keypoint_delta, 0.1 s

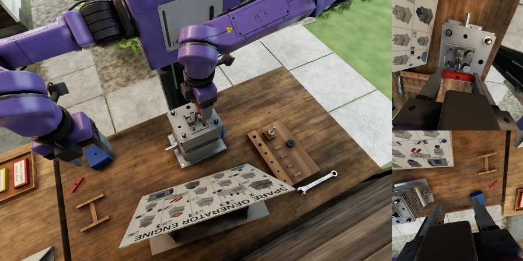R -260 414 158, 0 100 0, -91 0 -41, 60. L -5 470 319, 0 100 1, -43 -1 90, 61. Base. Camera 1539, -3 89 46, 100 4 0

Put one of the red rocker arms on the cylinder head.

R501499501 L500502500504500490495499504 B500500500
